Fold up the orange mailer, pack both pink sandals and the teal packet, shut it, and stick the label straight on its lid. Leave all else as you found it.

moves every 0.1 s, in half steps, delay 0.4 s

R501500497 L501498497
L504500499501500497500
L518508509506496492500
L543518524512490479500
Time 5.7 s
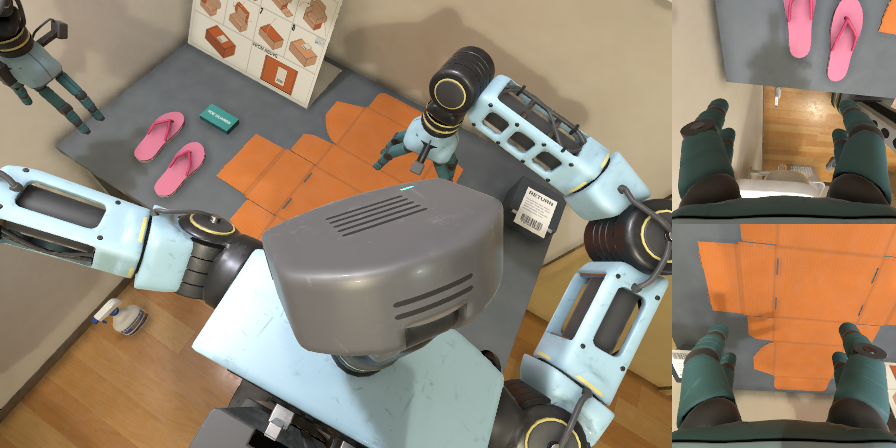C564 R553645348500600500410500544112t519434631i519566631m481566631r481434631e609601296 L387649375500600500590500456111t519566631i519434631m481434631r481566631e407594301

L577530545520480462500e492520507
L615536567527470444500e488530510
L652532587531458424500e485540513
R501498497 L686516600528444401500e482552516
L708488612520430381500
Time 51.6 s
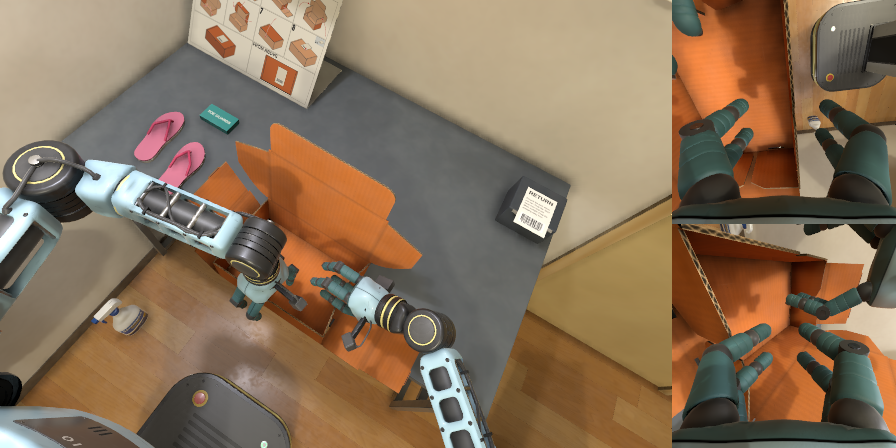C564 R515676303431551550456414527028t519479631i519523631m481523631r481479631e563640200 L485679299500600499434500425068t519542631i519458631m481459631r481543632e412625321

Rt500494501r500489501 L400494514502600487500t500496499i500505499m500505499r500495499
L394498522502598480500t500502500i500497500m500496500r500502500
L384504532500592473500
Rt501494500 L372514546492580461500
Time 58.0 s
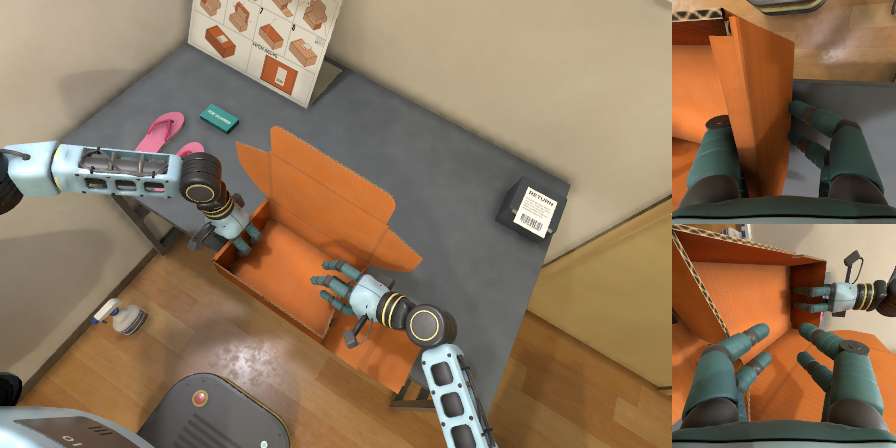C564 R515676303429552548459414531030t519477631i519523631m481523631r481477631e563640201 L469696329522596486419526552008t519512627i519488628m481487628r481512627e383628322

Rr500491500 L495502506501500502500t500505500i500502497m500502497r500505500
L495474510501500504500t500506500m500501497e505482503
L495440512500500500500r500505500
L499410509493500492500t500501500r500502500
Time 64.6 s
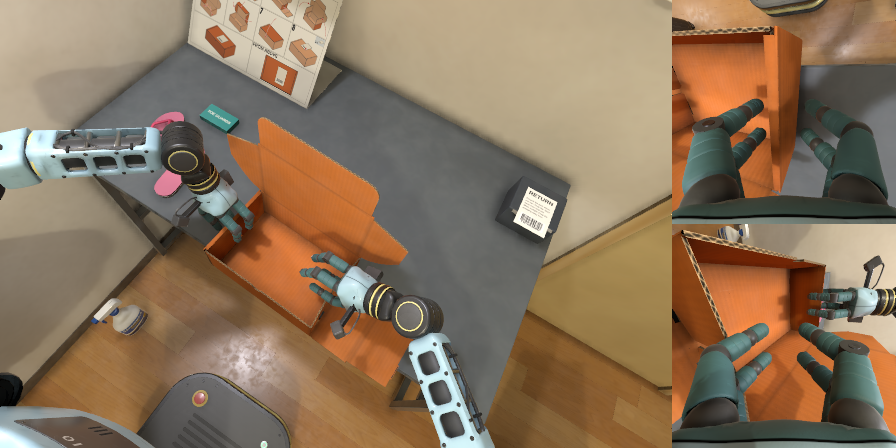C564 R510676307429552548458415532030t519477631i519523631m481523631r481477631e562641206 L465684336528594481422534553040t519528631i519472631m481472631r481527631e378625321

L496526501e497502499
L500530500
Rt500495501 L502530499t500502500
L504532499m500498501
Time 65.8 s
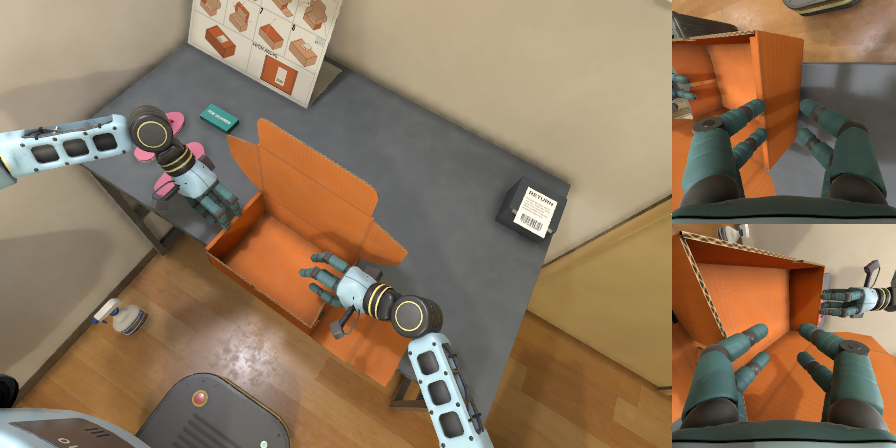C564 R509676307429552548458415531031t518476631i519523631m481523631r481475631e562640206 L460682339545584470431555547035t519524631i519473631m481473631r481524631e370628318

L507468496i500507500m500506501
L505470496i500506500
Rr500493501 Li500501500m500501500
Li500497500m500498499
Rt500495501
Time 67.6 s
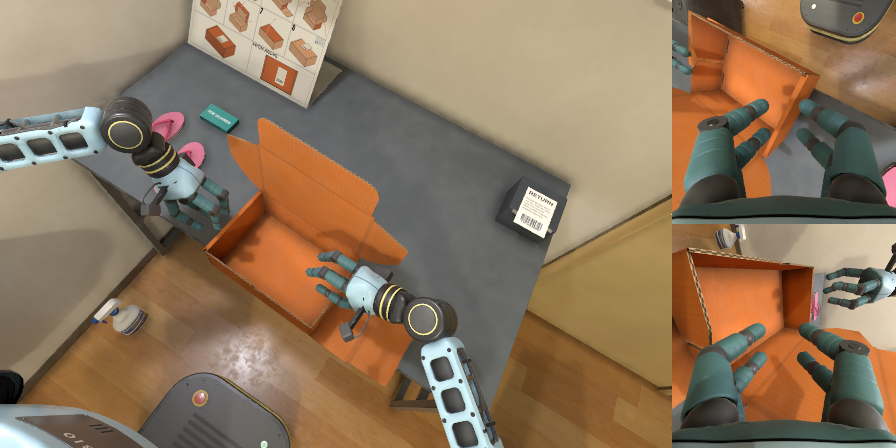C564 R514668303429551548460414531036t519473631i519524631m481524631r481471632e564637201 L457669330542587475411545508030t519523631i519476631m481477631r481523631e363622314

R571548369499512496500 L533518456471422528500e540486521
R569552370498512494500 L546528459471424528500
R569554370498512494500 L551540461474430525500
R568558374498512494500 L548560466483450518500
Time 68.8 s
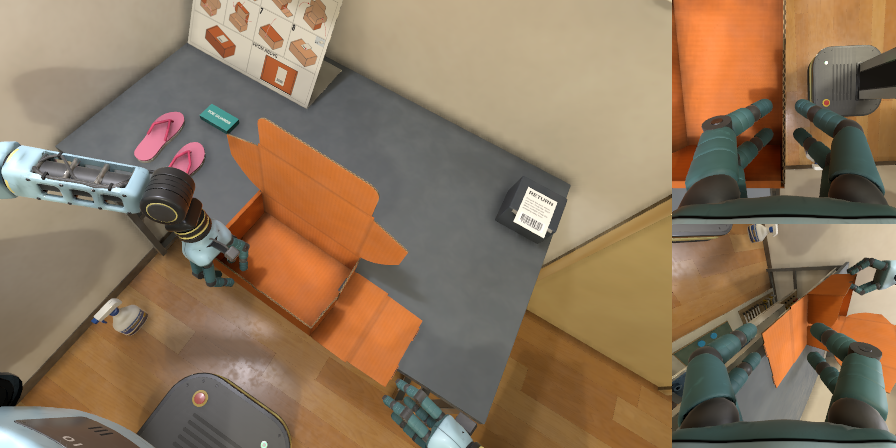C564 R551690249439553559462415537055t519464631i519535631m481535631r481464631e555623157 L467685310530593479443500418021t519518631i519481631m481480631r481518631e375623320

Lt500495500i500505500m500504500r500495500
Lt500495500i500505500m500504500r500495500
Lt500495500i500505500m500504500r500495500
Lt500501500i500503500m500504500r500495500
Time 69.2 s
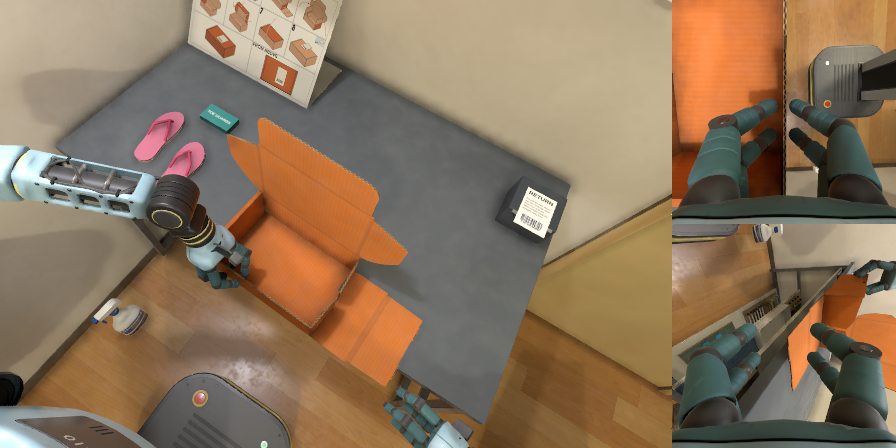C564 R552697247439553559462415537055t519464631i519535631m481535631r481464631e556625159 L468688309530593479443500418010t519512631i519486631m481484631r481513631e375624320

Li500500499m500504501r500499500
Lm500502500
Lt500490496i500514494m500510495r500487493
R497496499 L496500499t500483492i500525487m500521488r500476486
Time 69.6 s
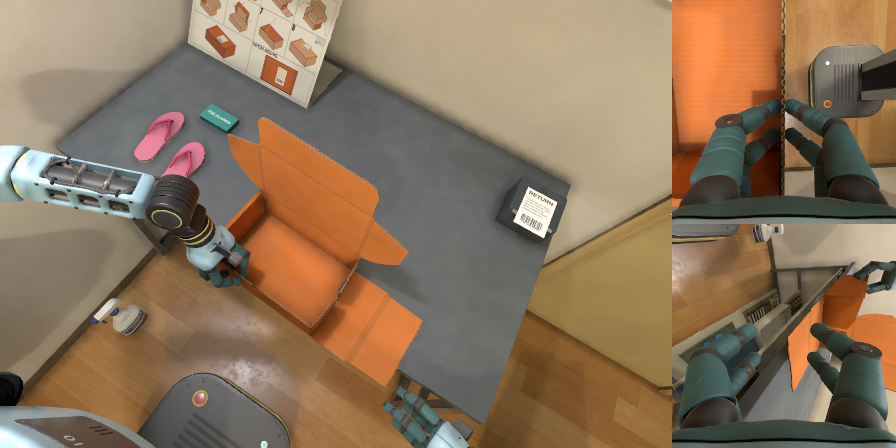C564 R552697247439554559462416538055t519464631i519535631m481535631r481464631e556625159 L468688309531593479443500418000t519507631i519491632m481489631r481508631e375624320

Lt500479488i500532480m500529481r500468479
hold
L497500499r500470480
Lt500481489
hold
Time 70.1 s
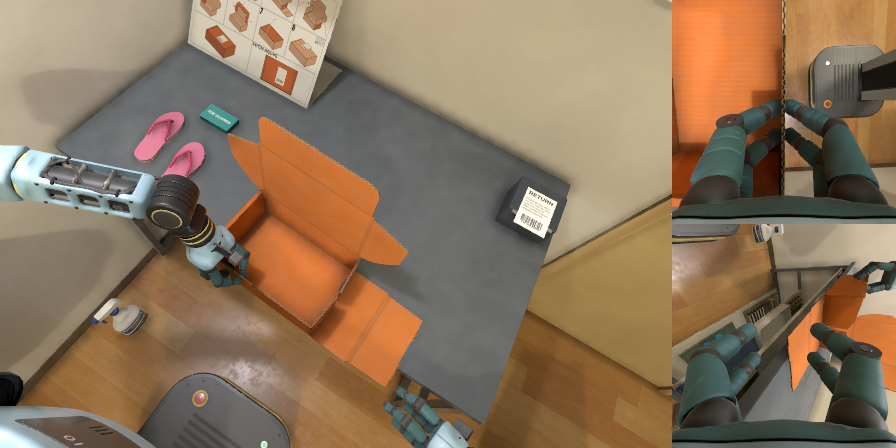C564 R552697247439554559462416538055t519464631i519535631m481535631r481464631e556625158 L468688309530593479443500418000t519506630i519492631m481492631r481506631e375624320

hold
R503536503503502501500 Lt500475484i500538471m500535473r500463471
R507574508 Lt500474482i500539468m500537470r500462468
R504604511 Li500540468
R493606513 Lr500462468
R470578524
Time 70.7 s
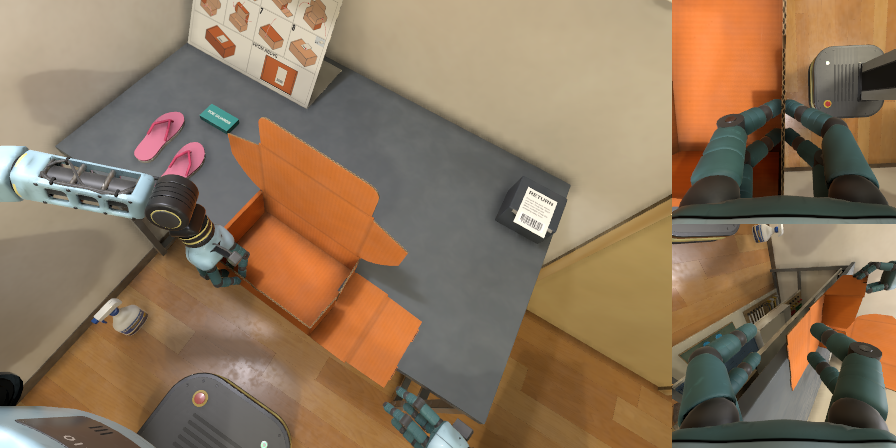C564 R552697247439554559462416538055t519464631i519535631m481535631r481464631e556625158 L467688309531593479443500418000t519505630i519493631m481492630r481505631e375624320

R449538532
R451476532
R465418521
R472372519497496497500
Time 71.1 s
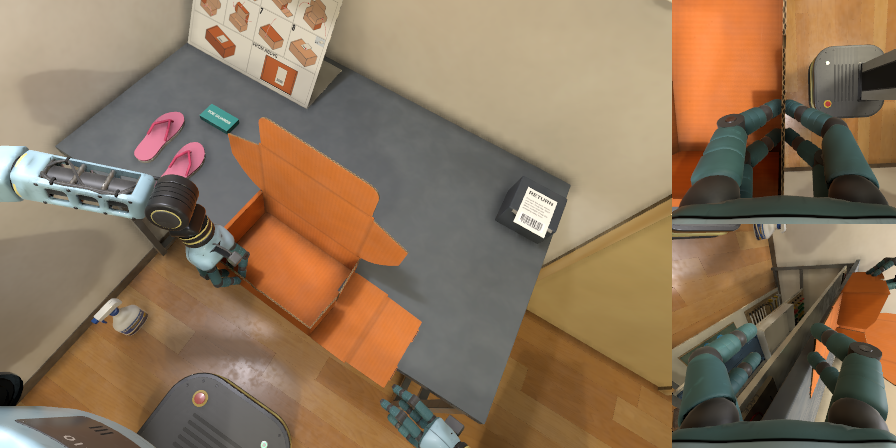C564 R553710249439552560463415537055t519464631i519535631m481535631r481464631e559632164 L468688309531593479443500418000t519505630i519493631m481493630r481505631e375624320

R466346525496488493500
R446340544493480490500
R427346562490474486500
R412368588486470483500
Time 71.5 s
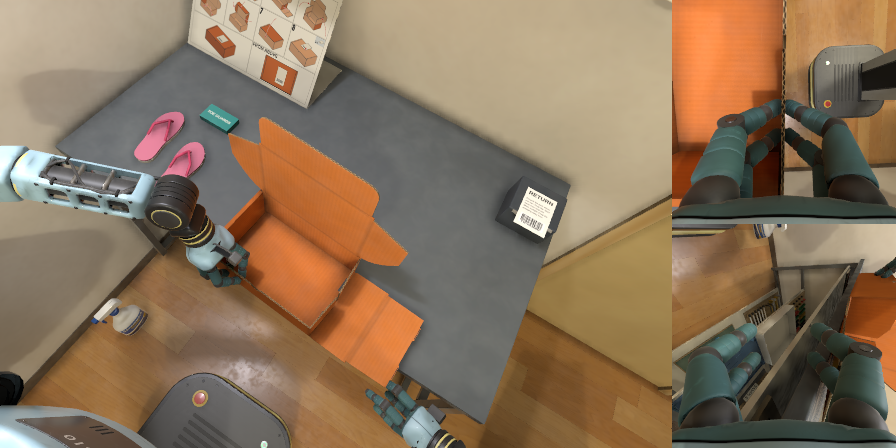C564 R546711254439553560463415537055t519464631i519535631m481535631r481464631e559633165 L467688309531593479443500418000t519505630i519493631m481493630r481505631e375624320

R404392609485470479500m500502500e540534609
R405422632486478481500e543538646
R411448647488490483500e534524672
R429480637491502486500e519518655 Lt500474483i500540467
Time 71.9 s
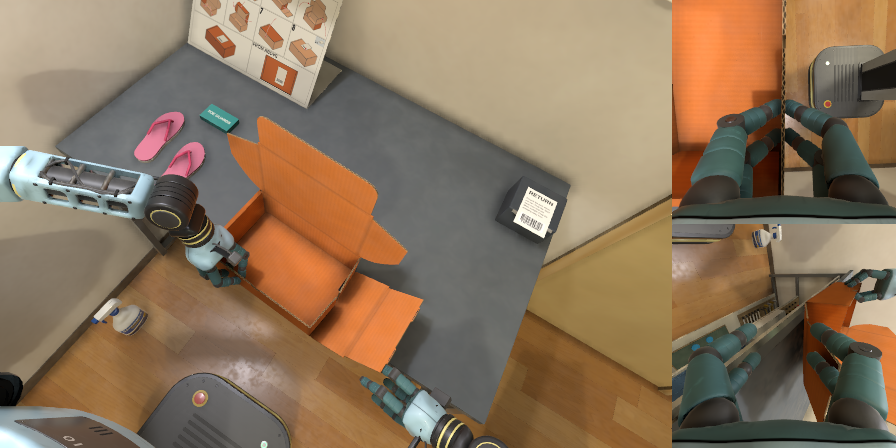C564 R539687260437558552455418537055t519464631i519535631m481535631r481464631e558626161 L467688309531593479443500418000t519505630i519493631m481493630r481505631e375624320

R448504616495512489500m500503499e505516624
R466522592495512489500e497514597 L497498499500500500500
R477534574492510488500 L499498496
R480542552485504479500m500501500
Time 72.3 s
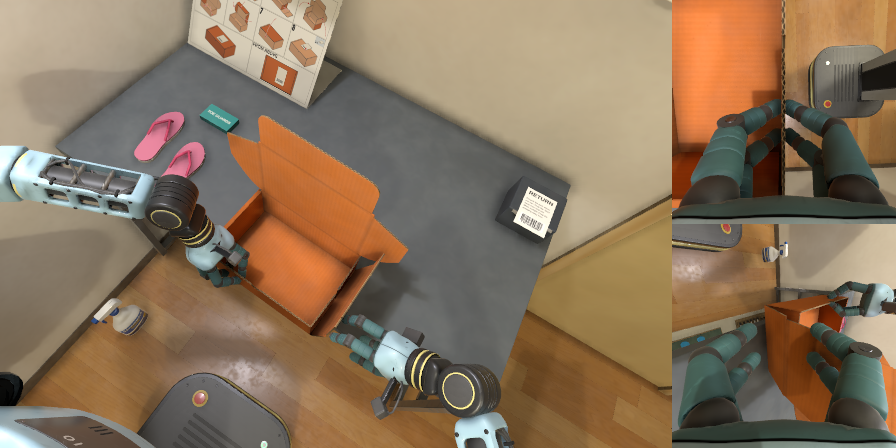C564 R524672279438568538442427536055t519464631i519535631m481534631r481464631e564632181 L467688309531593479443500418000t519505630i519493631m481493630r481505631e375624320

R483548533480502470500t500505500i500495500m500495501r500505500
R486554515476502463500i500495500
R491558505476502461500t500505500m500495501r500505500
R496560501476502463500t500500499i500495500m500495500r500505500
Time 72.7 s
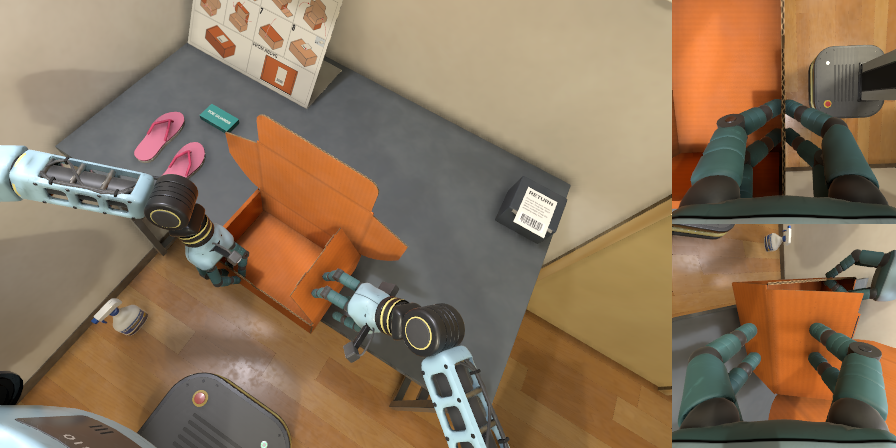C564 R518674296444574538439432541054t519464631i519534631m481537630r481464631e564634200 L467688309531593479444500417000t519505630i519493631m481493630r481505631e375624320

R498560501477502467500t500501500i500498500m500498500r500501500
R499554498480500469500t500506499i500492499m500492499r500508499
R501550497481500472500
R501540496484500474500t500506499i500491499m500491499r500508499
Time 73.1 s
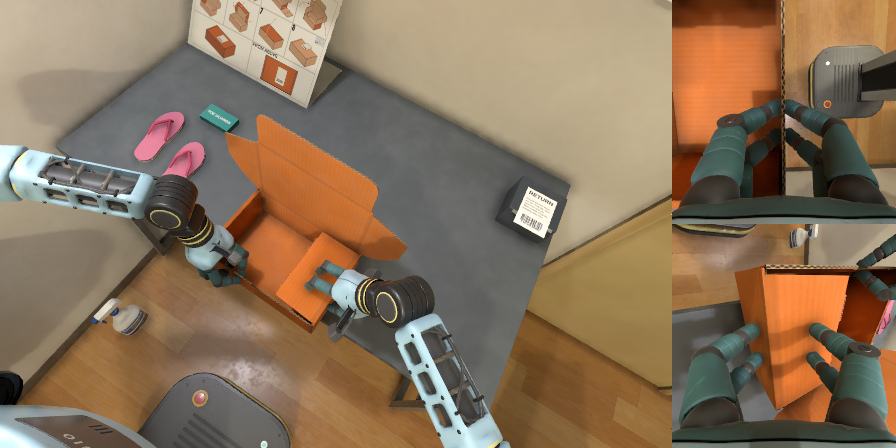C564 R515682300458586529429449549050t519468631i519534631m481534631r481468631e562633211 L467688309531593479444500417000t519505630i519493631m481493630r481505631e375624320

R501532496485500478500i500493499m500493499r500506499e481492541
R501520496485500479500t500507499i500490498m500490498r500509498 Li500540465m500536471
R503512497488500483500t500508499i500489498m500489498r500510498
R505506494489500485500t500508498i500489497m500489497r500511497
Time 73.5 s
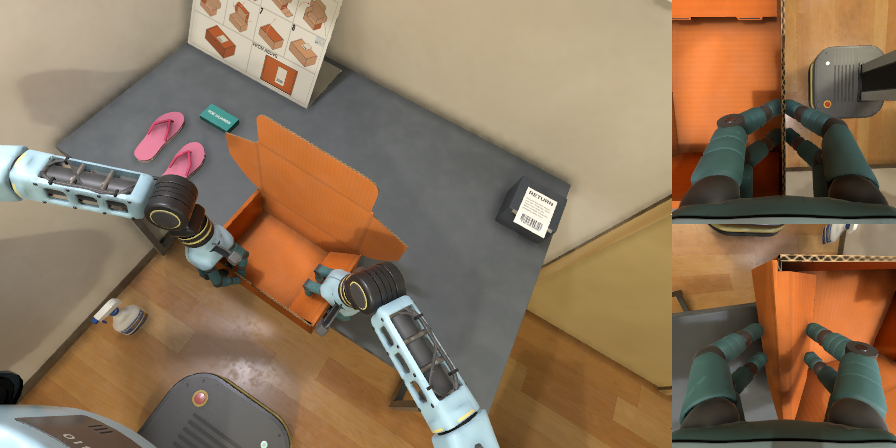C564 R516691300474595518422469554041t519472631i519529631m481530631r481474631e559633220 L467688309531593479444500417000t519505630i519493631m481493630r481505631e375624320

R505502494492500488500t500508498i500490497m500489497r500512497
R506502494t500508498i500488497m500488497r500512497
R508500493t500508498i500487496m500487496r500513496
R510502493t500508498i500485496m500485496r500514496
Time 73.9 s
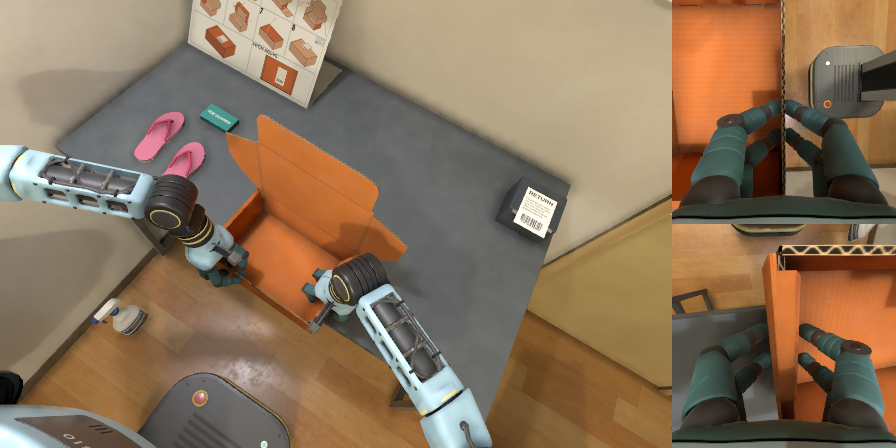C564 R516696300486598510419483556027t519479630i519521630m481522630r481480629e557632225 L467688309531593479444500417000t519505630i519493631m481493630r481505631e375624320

R510502493t500508498i500484495m500484495r500514495
Rt500508497i500482494m500483494r500515494
R506504494t500509497i500481493m500481493r500516493
R506506494i500479492m500479492r500517492
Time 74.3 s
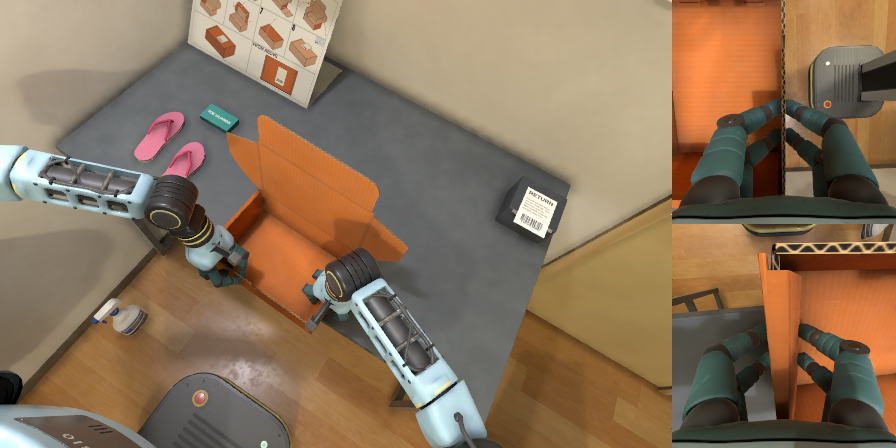C564 R517696299491599507418489557023t519481629i519520630m481521630r481482630e556631227 L467688309531593479444500417000t519505630i519493631m481493630r481505631e375624320

Rt500510496i500478491m500478492r500518492
R507508496t500510496i500477491m500477491r500519491
Rt500511496i500476490m500476491r500520491
Rt500512495i500475489m500475490r500521490
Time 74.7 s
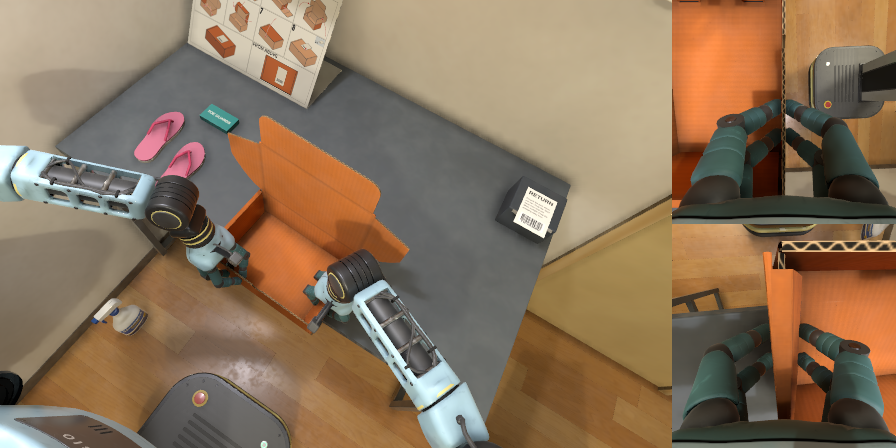C564 R518696299491599507418488557022t519483629i519521630m481521630r481483630e556631227 L468688309531593479444500417000t519505630i519493631m481493630r481505631e375624320

Ri500474489m500474489r500522490
Rt500513494i500473488m500473488r500523488
Rt500514495i500473488m500473488r500524488
Rt500514494r500524487
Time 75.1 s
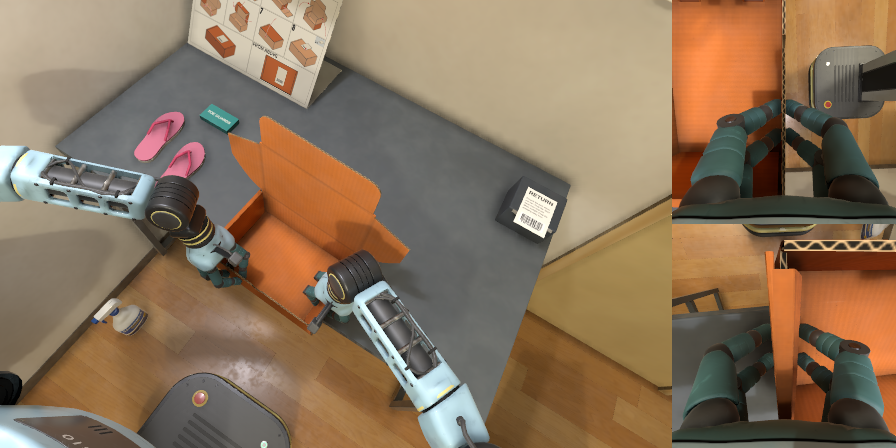C564 R518696298490599507418488556021t519483629i519520630m481521630r481484629e556631226 L468688309531593479443500418000t519505630i519493631m481493630r481505631e375624320

Rr500524487
Rt500515494i500480491m500480491r500525486
R499500498504500505500t500515494i500479490m500479490r500526486
R501498497512500517500t500515493i500477488m500477488r500526484
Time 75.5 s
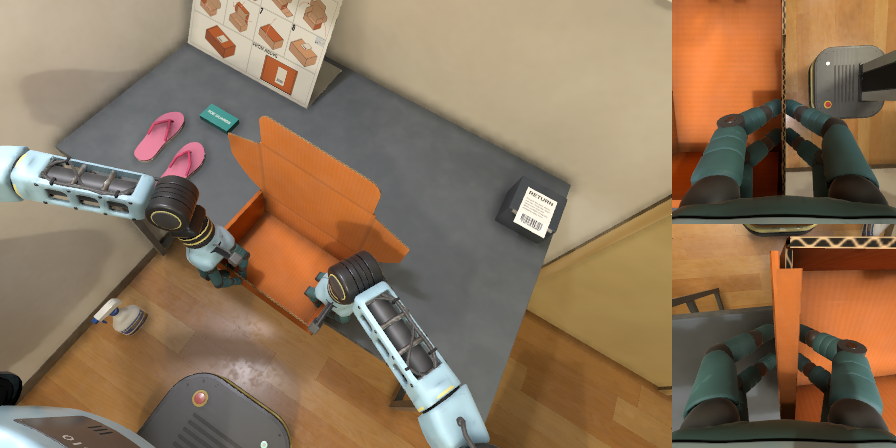C564 R518696298491599507418489557012t519486628i519514627m481514627r481487628e556631226 L468688309531593479443500418000t519505630i519493631m481493630r481505631e375624320

R501498496520500530500t500516492i500476486m500476486r500527483
R503500495526500538500i500475485m500474485r500528482
R503500495522500531500t500517491i500473484m500473484r500529481
R501500497507500508500t500517491i500472482m500472482r500529480
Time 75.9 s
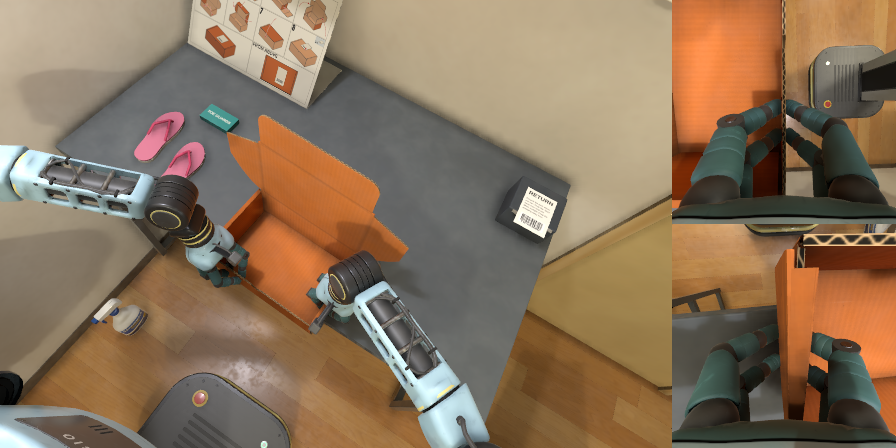C564 R519697298491599507418489557004t519490627i519510627m481510627r481491627e556631226 L467688309531593479444500417000t519505630i519493631m481493630r481505631e375624320

R498498501491500484500t500517491i500470480m500470480r500529480
R495498504480500469500t500518490i500469479m500469479r500530479
R495498504477500467500e473474563 Li500541464m500536472
R496498501
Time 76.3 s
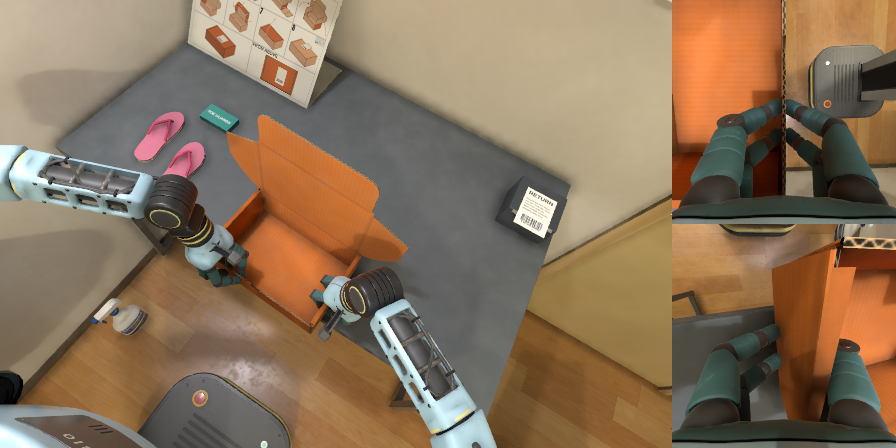C564 R519696298475595517422470555004t519491627i519511628m481511628r481492627e560634218 L467688309531593479444500417000t519505630i519493630m481493630r481505631e375624320

R497498499492500488500
R499498498
hold
Rm500470480r500531477
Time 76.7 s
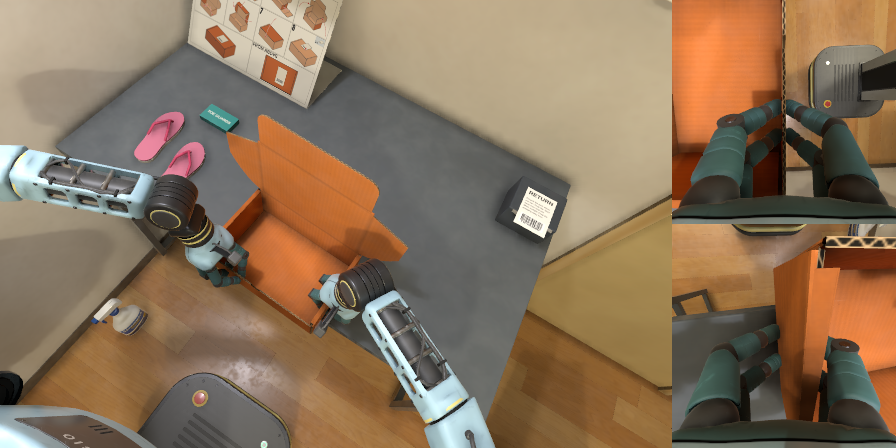C564 R518696298486599510419483556003t519491627i519510628m481511628r481491627e558632224 L467688309531593479444500417000t519505630i519493631m481493630r481505631e375624320

hold
hold
hold
hold
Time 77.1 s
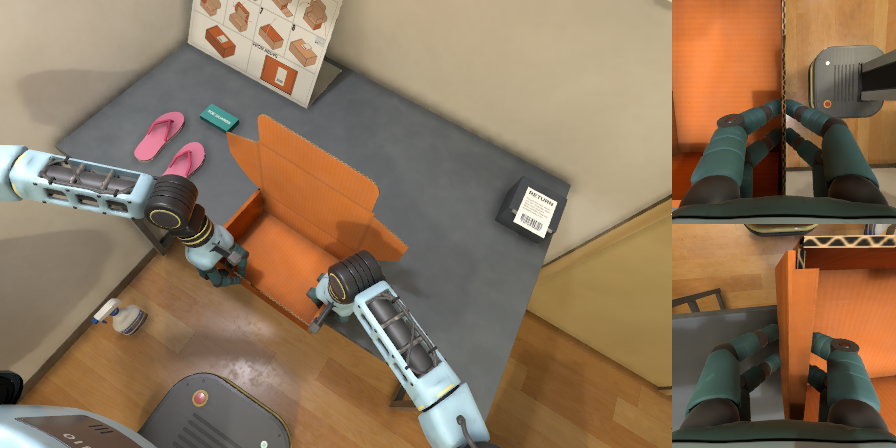C564 R518696298491599506418489557003t519490627i519509628m481510628r481491628e556631226 L467688309531593479444500417000t519505630i519493631m481493630r481505631e375624320

L501498497
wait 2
R503496495507500508500t500512494i500481489m500481489r500521488
R506492494514500519500t500502499i500497498m500497498r500504498
R510492491519500528500t500498500i500502500m500502500r500498500
R512494490521500529500
R508504491515500521500
R505512496
R501520497i500497499m500498499
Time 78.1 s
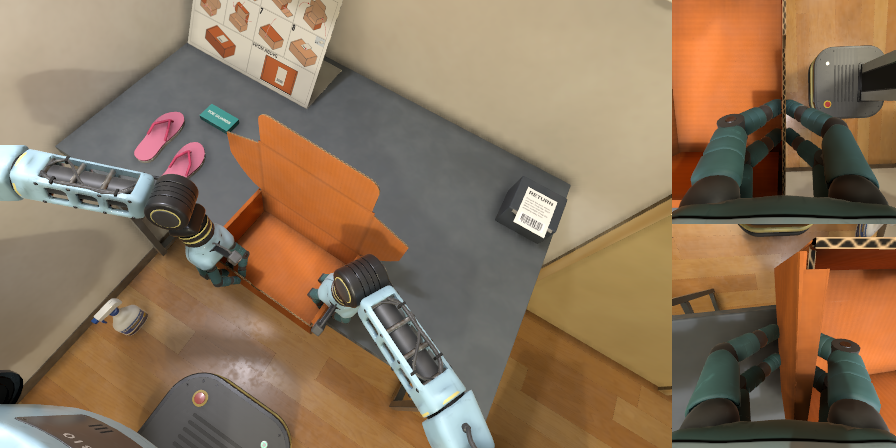C564 R519696298486598510419482556006t519489628i519511628m481512628r481490628e557631224 L467687309531593479444500417000t519505630i519493630m481493630r481505631e375624320

R502520499m500497499 L496500499
R501518497i500496499
Rt500494501i500504500m500504500r500492501
R497506499494500494500t500485503i500515502m500515502r500481502
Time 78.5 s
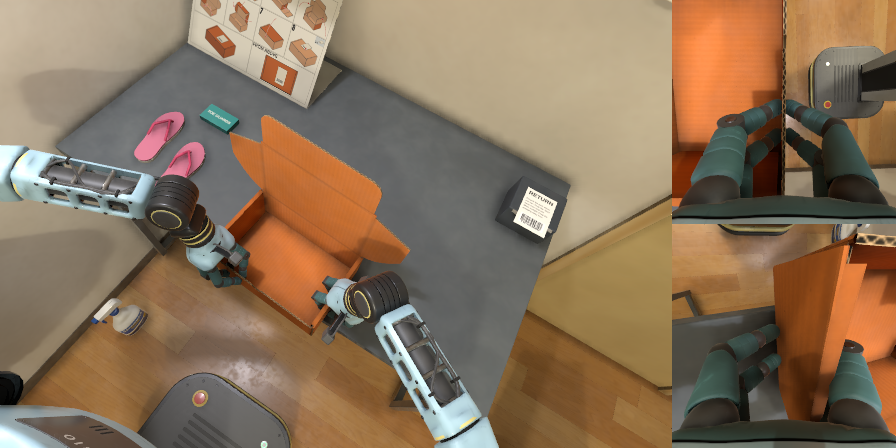C564 R520696297475595518422469554010t519488628i519514629m481514628r481489628e560634217 L468687309531593479443500418000t519505630i519493630m481493630r481505631e375624320

R494494502490500486500t500484503i500519502m500519502r500481502
R493488504488500483500t500488502i500519502m500519502r500487502
R493484504491500486500t500494501i500515501m500515501
R494490500493500492500i500503501m500503501 Li500541463m500535473
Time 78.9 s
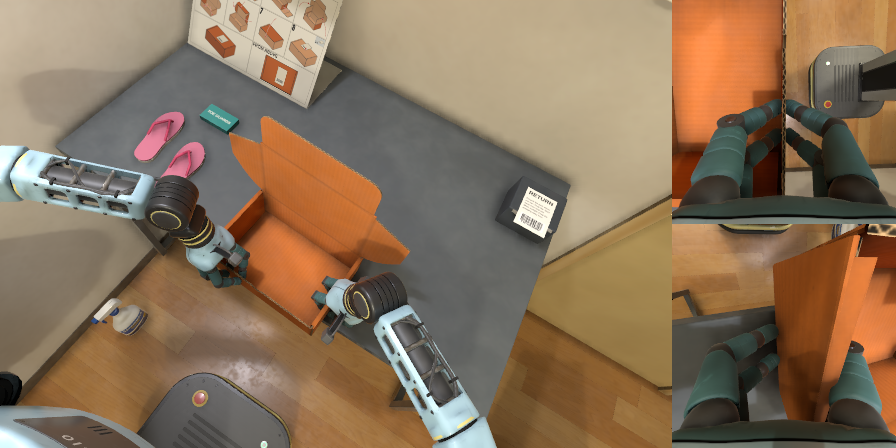C564 R519697298475595518422470554015t519485628i519515629m481516628r481485629e560634217 L468688309531593479443500418000t519505630i519493631m481493630r481505631e375624320

R497494499t500498500i500497500m500497500
Rm500495500
Rm500496500
hold
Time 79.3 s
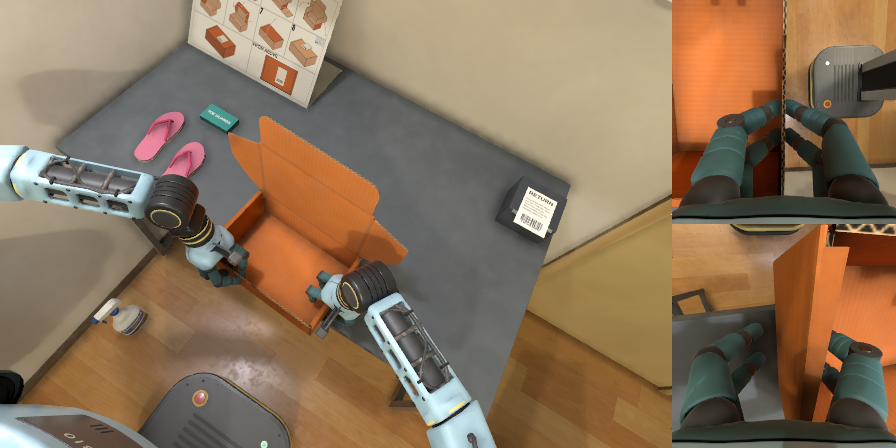C564 R519696298483598512420479556050t519470631i519536631m481536631r481470631e559633221 L467688309531593479443500418000t519505630i519493630m481493630r481505631e375624320

hold
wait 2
R499500496
hold
hold
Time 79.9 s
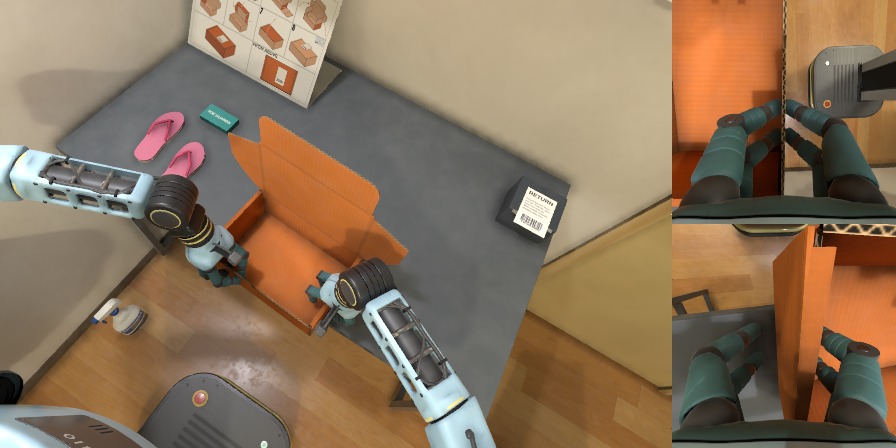C564 R519696298484598511419481556047t519469631i519532631m481531631r481469631e558632222 L467688309531593479443500418000t519505630i519493630m481493630r481505631e375624320

hold
R504476499506500506500
R508452500513500515500t500505500i500495500m500495500r500505500
R510428499518500524500
R511420495520500530500t500505500i500495500m500495500r500505500e521486447
R510422493523500533500t500504500i500495500m500496500r500504500
R512430490523500533500t500507499i500489498m500489498r500511498
